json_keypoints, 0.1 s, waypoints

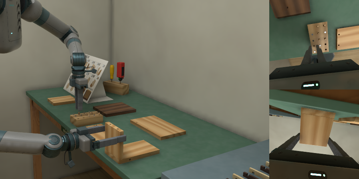R 541 -168 110, 87 49 -1, -49 87 0, 119. L 356 267 78, 0 0 -100, 48 -88 0, 20. Base. Camera 525 -1381 599, 7 97 -25, 100 -7 3
{"right": {"points": [436.5, -227.8, 111.3, 575.2, -228.8, 110.2, 506.5, -108.1, 110.1]}, "left": {"points": [355.7, 266.9, 198.1, 365.6, 249.0, 78.2, 346.3, 284.3, 78.1]}, "base": [0.0, 0.0, 0.000]}

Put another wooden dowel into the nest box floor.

{"right": {"points": [436.3, -227.6, 111.6, 572.5, -224.5, 111.2, 509.0, -112.4, 109.6]}, "left": {"points": [355.6, 266.3, 176.3, 365.0, 248.9, 56.3, 345.3, 284.0, 56.4]}, "base": [0.5, -0.2, 0.000]}
